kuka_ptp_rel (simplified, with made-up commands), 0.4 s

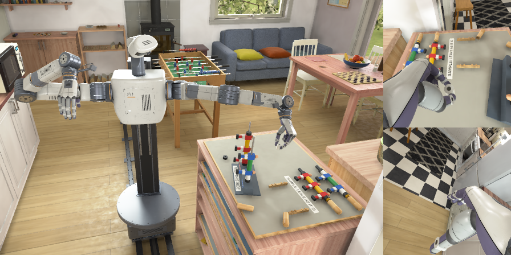R joints 116 73 -63 133 -81 104 -119, 360 -270 355, 0 0 -100, 100 0 0, 96, tips 15 -12 123, 21 106 124, 4 106 125, -13 107 122, -28 104 102. L joints 106 36 101 69 -72 -89 -66, 412 703 147, 15 -44 -88, -86 -49 10, 7, tips 15 -32 124, 15 -62 125, 7 -44 65, -10 -42 57, -21 -41 52. Torso joints 643. Base. Camera 1567 101 932, -86 11 -49, 12 99 2

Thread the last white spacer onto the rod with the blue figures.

L: PTP_REL {A1 2.36, A2 0.48, A3 -2.00, A4 0.24, A5 -1.39, A6 -0.04, A7 2.07}
L: GRIP(0.0)
